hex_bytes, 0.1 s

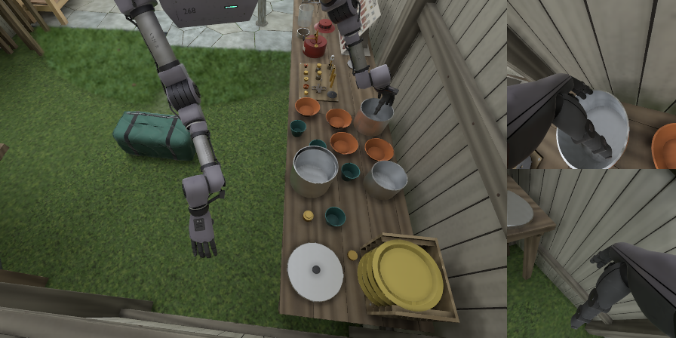R -166 887 240, 0 100 -1, 14 -1 -99, 96, tips 15 -12 123, 26 105 124, 5 106 125, -16 106 122, -40 102 103. L 624 903 879, 4 97 -23, -77 -12 -62, 96, tips 15 11 123, 26 -105 124, 5 -106 125, -16 -105 122, -39 -98 105. Base. Camera 1867, -1 86 51, 100 2 0

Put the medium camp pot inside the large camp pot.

8008008008008008000008008008008008008008008008008008008008008008007E77F187C800800800000800800800800800800800800800800800800800800800800800800
